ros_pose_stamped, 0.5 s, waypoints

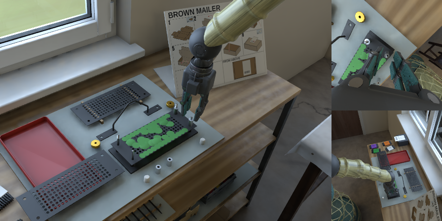R 616 -335 102, 0 0 -100, -99 -14 0, 30. Base. Camera 283 406 798, 37 -65 -66, -82 -57 9
pose: {position: {x: 0.6155, y: -0.3348, z: 0.1015}, orientation: {x: -0.753, y: 0.657, z: 0.001, w: 0.001}}
gripper: {position: 0.0304}
base: {forward: 0.0000, left: 0.0000, turn_left: 0.000}

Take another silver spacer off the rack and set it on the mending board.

pose: {position: {x: 0.6141, y: -0.3340, z: 0.0629}, orientation: {x: -0.753, y: 0.658, z: 0.000, w: 0.000}}
